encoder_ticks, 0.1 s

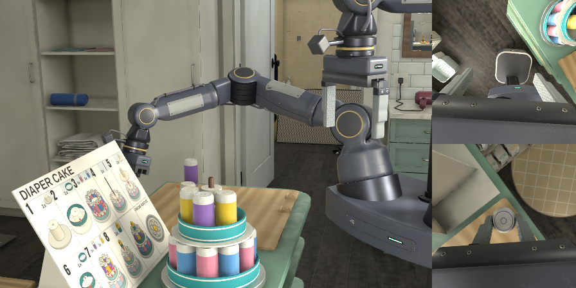R joints 55 58 58 61 -61 61 -18, 606 -493 96, 33 7 -94, 21 -98 0, 40. L joints -23 13 -1 85 -18 91 24, 416 161 375, 0 0 -100, 0 -100 0, 110. Torso joints 575. Base. Camera 1102 884 576, -48 -85 -23, -87 50 -2
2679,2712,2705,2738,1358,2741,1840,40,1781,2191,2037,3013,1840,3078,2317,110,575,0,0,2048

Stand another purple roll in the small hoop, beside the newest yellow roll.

2679,2706,2706,2740,1359,2743,1841,34,1781,2191,2037,3013,1840,3078,2317,110,575,0,0,2048
